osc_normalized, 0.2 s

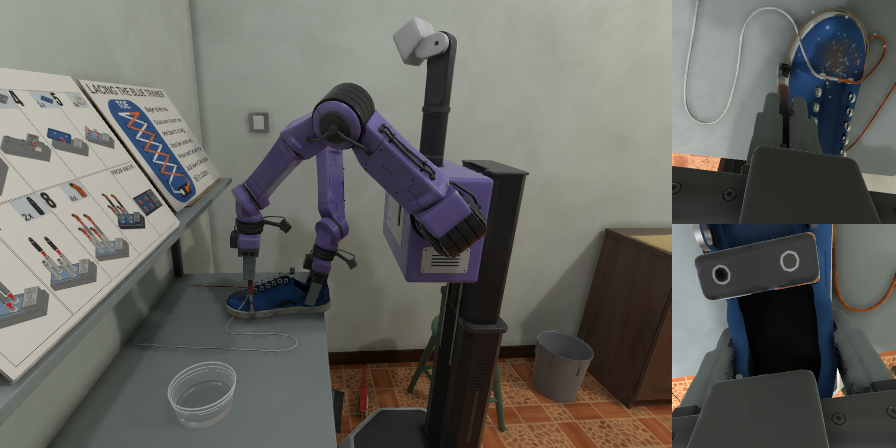R 350 -45 44, 29 2 -96, 7 -100 0, 72. L 505 41 152, 8 -8 -99, 10 -99 9, 9. Base. Camera 321 885 567, -4 -95 -31, -100 4 2

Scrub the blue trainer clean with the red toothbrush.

[0.000, 0.000, 0.000, 0.000, 0.000, 0.000, -0.34, -0.054, -0.009, 0.016, -0.002, 0.005, -0.066, 1.00, 0.000, 0.000, 0.000]
